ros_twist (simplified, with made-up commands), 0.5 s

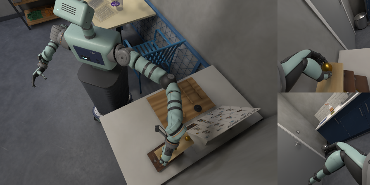R 297 -333 198, 67 73 -10, 69 -67 -27, 81, tips 13 -10 103, 18 89 104, 3 90 105. L 509 604 303, -1 0 -100, -100 -10 1, 23, tips 14 -22 104, 21 -58 105, 5 -57 105. Base. Camera 628 492 1115, -46 -13 -88, -31 95 3

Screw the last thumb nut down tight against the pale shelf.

right_twist: {linear: {x: 0.000, y: -0.001, z: 0.000}, angular: {x: 0.00, y: 0.00, z: 0.00}}
right_gripper: {position: 0.081}
right_thumb: {thumb_x: 0.000, thumb_y: 0.000, thumb_z: 0.000}
right_index: {index_x: 0.000, index_y: 0.000, index_z: 0.000}
right_middle: {middle_x: 0.000, middle_y: 0.000, middle_z: 0.000}
left_twist: {linear: {x: 0.002, y: -0.002, z: 0.000}, angular: {x: 0.01, y: 0.01, z: 2.05}}
left_gripper: {position: 0.025}
left_thumb: {thumb_x: -0.003, thumb_y: 0.000, thumb_z: 0.002}
left_index: {index_x: 0.000, index_y: 0.002, index_z: 0.002}
left_middle: {middle_x: 0.002, middle_y: 0.004, middle_z: 0.000}
cmd_vel: {linear: {x: 0.000, y: 0.000}, angular: {z: 0.000}}
